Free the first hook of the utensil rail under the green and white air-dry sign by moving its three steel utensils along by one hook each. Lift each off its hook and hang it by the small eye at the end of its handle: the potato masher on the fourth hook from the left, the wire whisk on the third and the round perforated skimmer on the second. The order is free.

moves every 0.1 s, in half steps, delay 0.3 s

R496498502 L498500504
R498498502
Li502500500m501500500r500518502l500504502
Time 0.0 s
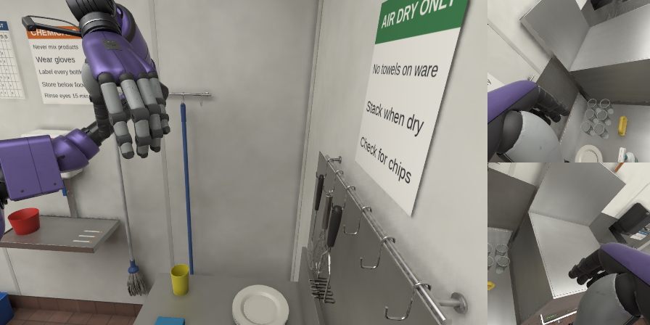C519 R364547304500600500567500425168t526482716i537682718m507683719r478684713l451681680e242497263 L427542404500600500434500575168t526519716i537318718m507317719r478316713l451319680e399527540

Li503500500m502500500r501572489l503539511
Li504500500m503500500r503603448l510593492
Lm503500500r504587407l513606444
Lr503539419l509567421
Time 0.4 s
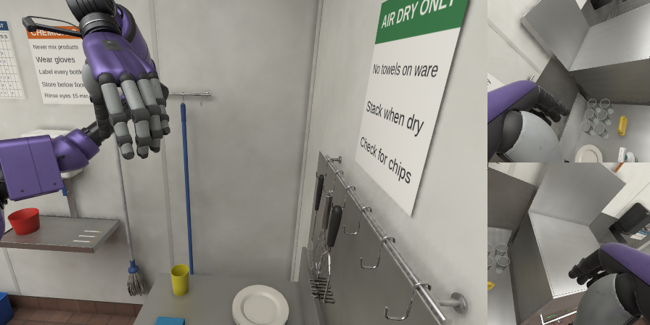C519 R364547304500600500566500425168t526482716i537682718m507683719r478684713l451681680e242497263 L427542404500600500434500575168t526518716i539318718m508317719r478344714l452330685e399527540

Lr502507457l502518438
Ll500499476
Lr501500497l500497492
R498494504 L496494502l501499495
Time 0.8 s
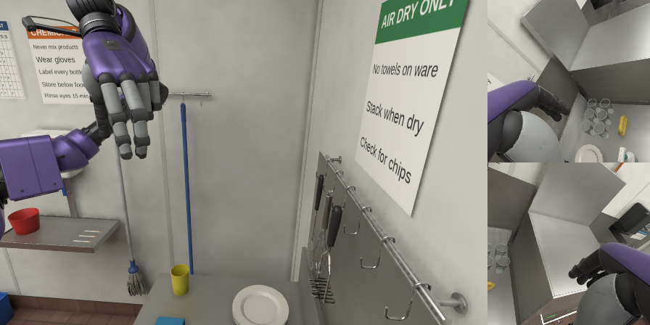C519 R364547304500600500566500425168t526482716i537682718m507683719r478684713l451681680e242497263 L427542404500600500433500575168t526519716i541318718m511317719r482430619l463434615e399527540

R496484504e525516481 L496484504l501500497e501460480
R496470504e531508475 L496470504l501500498e497446482
R496460504e531496477 L496458502e497434482
R498452504e529490483 L496450504e495426480
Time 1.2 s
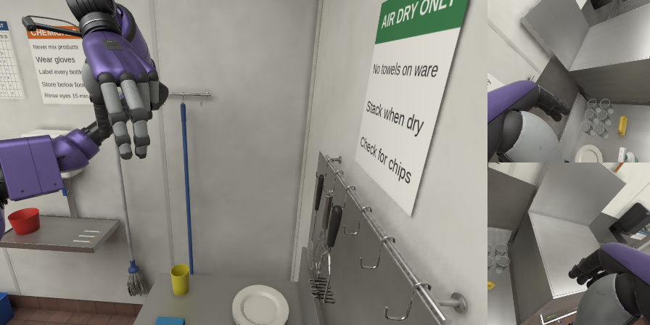C519 R364545304500600500566500425168t526482716i537682718m507683719r478684713l451681680e243497262 L427541404500600500434500575168t526519716i541318718m511317719r483430616l463432606e398525540

R498448504e526488485 L496446504e497426478
R498452504e524486487 L496452504e501430478
R498458504e522484485 L498458504e503434478
R498460502e520484485 L498460504e505434480
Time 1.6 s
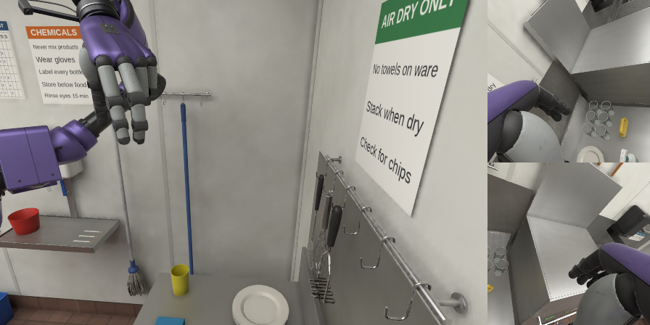C519 R364535304500600500566500425168t526482716i537682718m507683719r478684713l451681680e246491260 L427531404500600500434500575168t526519716i541318718m511317719r483430616l463432605e396515540

R498456502e520482487 L498454504e503432478
R498458504e518482487 L496456504e505434478
R496454506e518480489 L496454502e505432476
R496456506e518482487 L496458502e505434476
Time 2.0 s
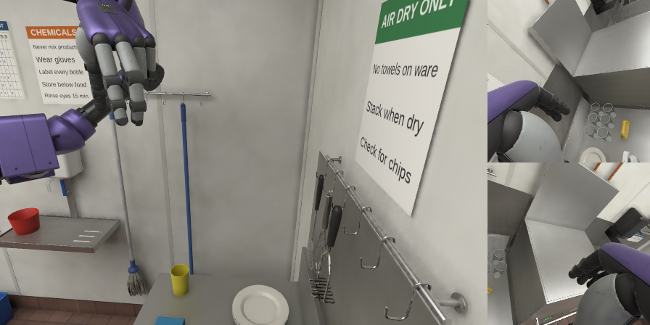C519 R364526304500600500566500425168t526482716i537682718m507683719r478684713l451681680e247484259 L427522404500600500434500575168t526519716i541318718m511317719r483430616l463432605e395506540

R498458504e518482487 L498460504e505434478
R498460502e518482487 L498458504e505434478
R498458502e518482487 L498456504e507434476
R498458504e520484487 L496458504e507434476
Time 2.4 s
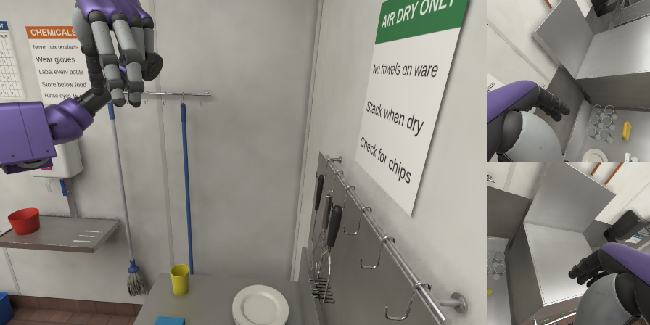C519 R364517304500600500566500425168t526482716i537682718m507683719r478684713l451681680e249476259 L427513404500600500434500575168t526519716i541318718m511317719r483430616l463432605e394496541

R498464504e520486485 L496464502e507438478
R496476504e519494483 L496476502e509446478
R496490504e516510484 L498488504
hold
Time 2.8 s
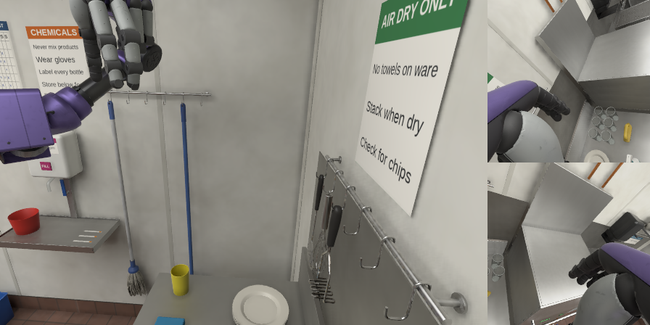C519 R364509304500600500566500425168t526482716i537682718m507683719r478684713l451681680e250469258 L427504404500600500434500575168t526519716i541318718m511317719r483430616l463432605e394487541

L498498504
hold
hold
L510506506492498498500t500496501i500507501m500504500
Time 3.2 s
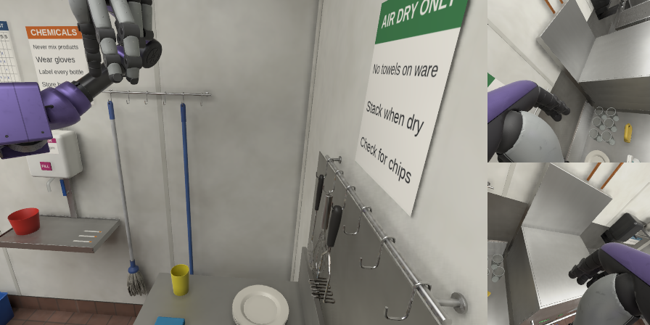C519 R364508304500600500566500425168t526482716i537682718m507683719r478684713l451681680e251468257 L427503404500600500434500575168t526519716i541318718m511317719r483430616l463432605e394486541

L530518507484496494500t500488502i500515501m500512500
L548530509478492493500i500514500m500512500
L558536512476492493500t500487500i500511500m500512500
L550532509478492493500t500490500i500512500m500512500
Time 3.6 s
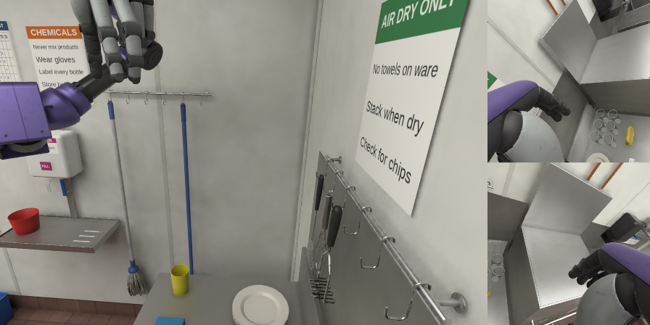C519 R363508304500600500566500425168t526482716i537682718m507683719r478684713l451681680e251468257 L430505403502600495432505574164t527514717i541326720m511322719r483430616l463432605e397492544

L536524507484494494500t500490499i500513500m500512500
L526518507488494494500t500489500i500512500m500512500
L524520511490492496500t500489500i501512500m500512500
L524524515492494498500t500488500i501512500m500512500e557572460
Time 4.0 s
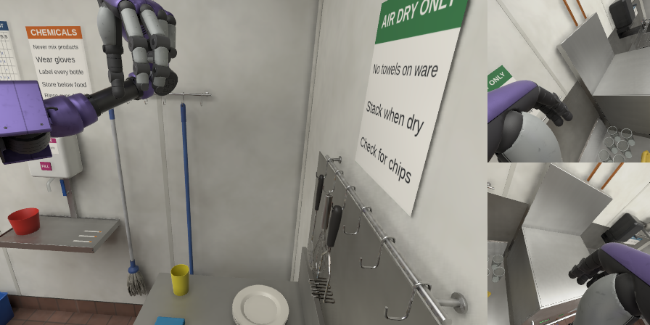C519 R365508305500600500567500425168t526482716i537682718m507683719r478684713l451681680e251468257 L442512403507597477429521567131t527499718i541343719m511339719r483430616l463432605e410518546

L524522517496496498500t500489500i500512500m500512500e557566450
L520522513498496498500t500490500i500512500m500512500e535544461
L514522506500498500500t500490500i500512500m500512500e508518488
L506518506504500498500t500490500i500505500m500512500e502506498
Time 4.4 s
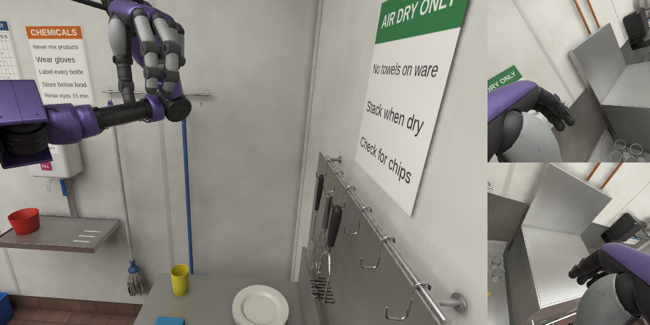C519 R364508305500600500567500425168t526481716i537682718m507683719r478684713l451681680e250468257 L447514403512594467427531561102t527484718i542359719m511354719r483430616l463432605e431546529

L506512508502498498500t500490500i500504500m500505500e506510488
L508510508500496496500t500491500i500502500m500505500e504510490
L514512506498496498500t500498500i500504500r499500499l500500499
L520516503494496498500i500501500m500501500r499500500
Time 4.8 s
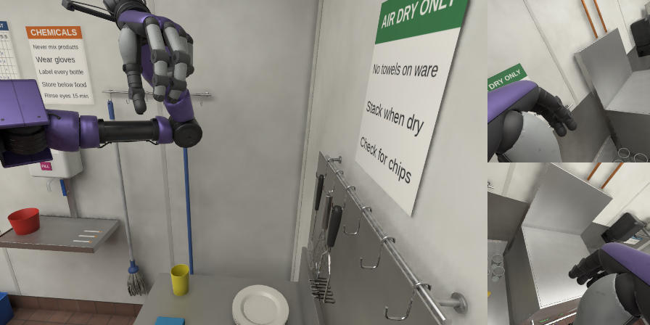C519 R364508304500600500566500425168t526481716i537682718m507683719r478684713l451681680e251468257 L451518403513592463426534558078t527472718i542368719m511368719r483430616l463432605e439561516

L530524503488494498500t500496500i500502500m500502500
L536530503482490497500t501484498i499506499m500507498r500499496l501500496
L542536505480488497500t500499500i500499500m500501500r500499500l501500500
R498496506 L548540507478486497500t499502500r500500501
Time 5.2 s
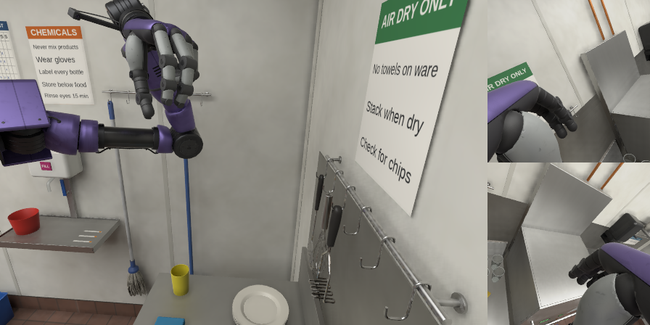C519 R364508304500600500566500425168t526481716i537682718m507683719r478684713l451681680e251468257 L456521403516589457425539553072t527469718i542371719m511370719r482430615l463432604e441575508

L554544506476484497500
L556548504474480499500l500500501
L556550504474478499500
L556552504472478499500
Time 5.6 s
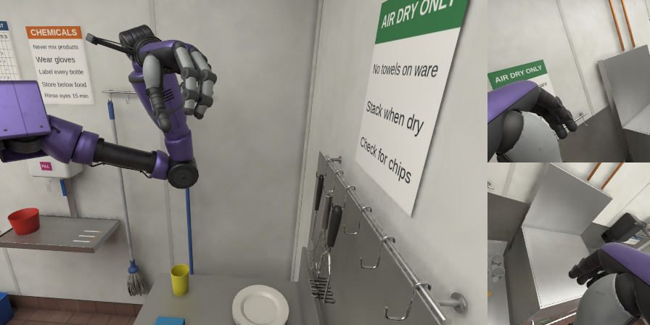C519 R364508304500600500567500425168t526481716i537682718m507683719r478684713l451681680e251468257 L467529403523578442421550536068t526465718i542371719m511371719r482430615l463432604e436603495

L554552506472478501500
L552552506472476501500
L550552503472474501500
L548552501472474501500
